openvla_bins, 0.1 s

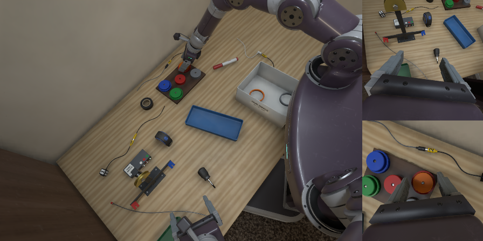R 10 -292 1022, -36 32 88, 16 -90 40, 72. L 26 255 569, -21 -22 95, 90 -43 10, 94. Base. Camera 842, -14 -42 -90

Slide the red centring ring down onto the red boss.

128 129 130 128 128 128 196 128 128 128 128 128 128 255 128 128 128
